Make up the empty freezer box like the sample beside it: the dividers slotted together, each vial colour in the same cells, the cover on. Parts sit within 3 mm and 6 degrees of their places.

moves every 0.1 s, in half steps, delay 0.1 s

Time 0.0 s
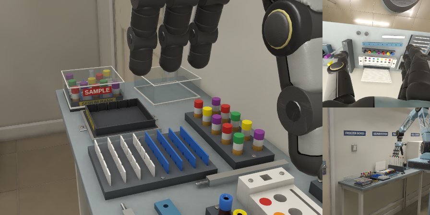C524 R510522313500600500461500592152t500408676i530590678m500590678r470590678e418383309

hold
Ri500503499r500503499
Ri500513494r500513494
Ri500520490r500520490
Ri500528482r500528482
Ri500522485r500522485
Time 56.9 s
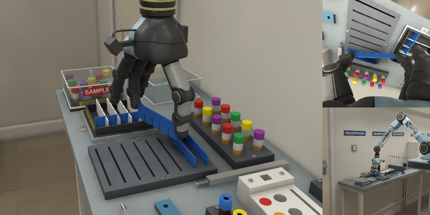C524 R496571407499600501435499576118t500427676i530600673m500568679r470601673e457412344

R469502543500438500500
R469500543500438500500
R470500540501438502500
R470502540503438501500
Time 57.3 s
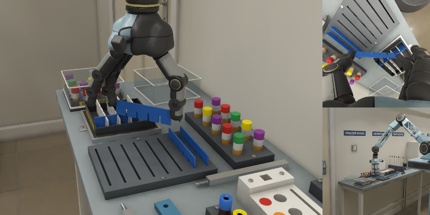C524 R488571418499600500405499531118t500427676i530600673m500568679r470601673e460417346

R469502543502440499500
R467502547500440500500
R467500547500446500500
R471500542500458500500
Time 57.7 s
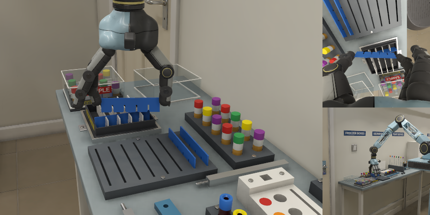C524 R481572427499600500401499484118t500427676i530600673m500568679r470601674e462420349

R477500532500472500500e509516511
R484502521501484502500e506512506
R493500508501494502500e503506501
hold
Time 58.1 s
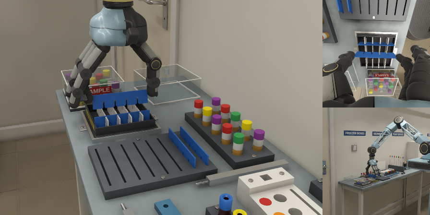C524 R477572433498600499406498466118t500427676i530600673m500568679r470601674e463423351

hold
R502500499500500500500
hold
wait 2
R499506498505500497500
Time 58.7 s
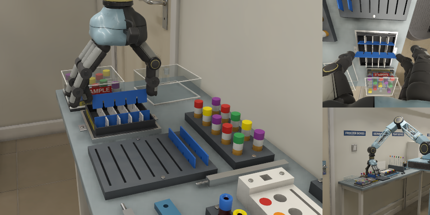C524 R477571434498600499406498466118t500427676i530600673m500568679r470601674e463423351

R499512498508498493500
R501512497506498494500
R500512500503500494500
R500514500
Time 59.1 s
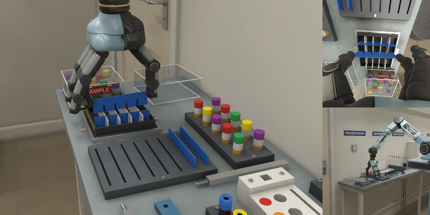C524 R477574433503600504406504465118t500427676i530600673m500568679r470601674e462421352

R498512501
R497510499
R497508499
R495504499
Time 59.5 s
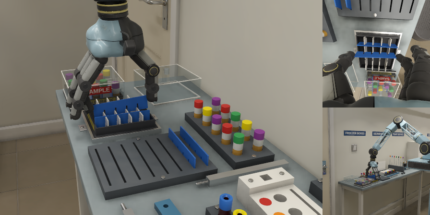C524 R477577433504600504406505465118t500427676i530600673m500568679r470601674e462422353

R495504499
R496504498499500503500
R500504500497500506500
R504504500498500508500
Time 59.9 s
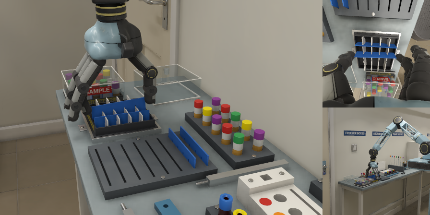C524 R476577433502600503406503465118t500427676i530600673m500568679r470601674e463423353

R505506501499500505500
R503508501499500503500
R501510502
R503510501
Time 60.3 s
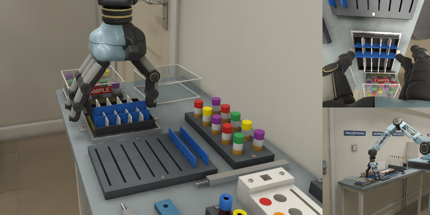C524 R476579433498600502406499465118t500427676i530600673m500568679r470601674e465427352

R503510501
R500508500
R500506500
R500502500
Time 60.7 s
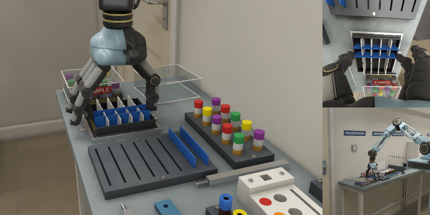C524 R477581433499600502406499465118t500427676i530600673m500568679r470601674e466428353

hold
hold
R500500500498500501500t500504501m500494500
Rt500501500m500498500
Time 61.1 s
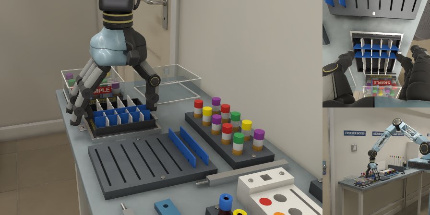C524 R477581433498600502406499465118t500427676i530600673m500568679r470601674e466428353

R500500500500500500500t500499500m500501500
hold
Rt500499500m500501500
Rt500499500
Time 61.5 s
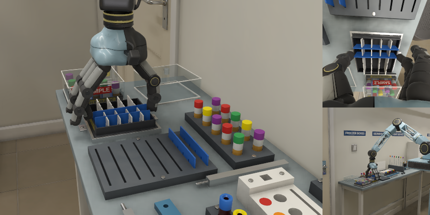C524 R477581433498600502406499465121t500425676i530600673m500570678r470601674e466428353

Rt500497500m500503500
R500498500t500496500i500508496m500505500r500508496
R500496500i500514491m500505500r500515490
R500488500i500516490m500504500r500516489
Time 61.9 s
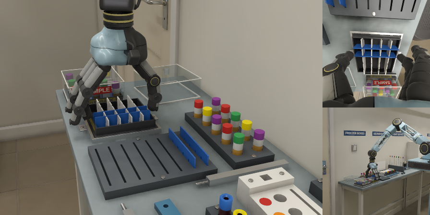C524 R477581433498600502406499465127t500422676i530604672m500573678r470605672e466428353

R500478500i500515490r500514490
R504470495500502500500i500510492r500511492
R509468488500506500500t500501500i500507494
R519476480500516500500r500503497
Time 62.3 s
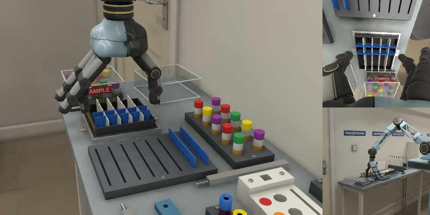C524 R478575432498600502406499467131t500421676i530621660m500576678r470623658e464424350

R527488471500530500500i500503497
R536496463500546500500r500502498
R542498457498556501500i500501499r500504496
R540498457498560501500e495490482
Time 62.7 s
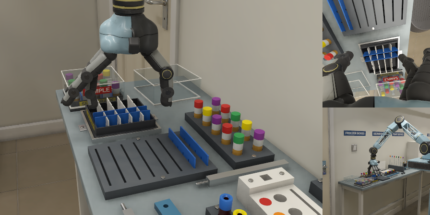C524 R484573426499600502400499493130t500422676i530624657m500576678r470622660e463421347

R538500458498562501500
R537500460500562500500
R535500461500562500500
R535500461498562501500
